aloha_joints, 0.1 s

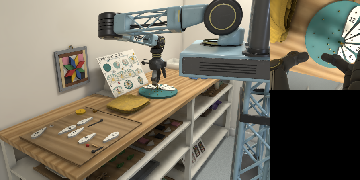R joints -2 93 -73 107 100 73 -21, 474 -473 101, 2 -4 -100, 6 -100 4, 32, tips 0 -29 158, 30 122 159, 0 27 161, -30 125 157. Torso joints 744. Base. Camera 4 1023 583, 37 -87 -32, -93 -38 -3
[-0.030, 1.627, -1.277, 1.873, 1.745, 1.279, -0.367, 0.21, 0.000, -0.029, 0.158, 0.030, 0.122, 0.159, 0.000, 0.027, 0.161, -0.030, 0.125, 0.157, 0.744, 0.000, 0.000, 0.000]

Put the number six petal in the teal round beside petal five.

[-0.152, 1.602, -1.253, 1.919, 1.732, 1.258, -0.168, 0.21, 0.000, -0.028, 0.158, 0.030, 0.126, 0.155, 0.000, 0.027, 0.161, -0.030, 0.125, 0.157, 0.743, 0.000, 0.000, 0.000]
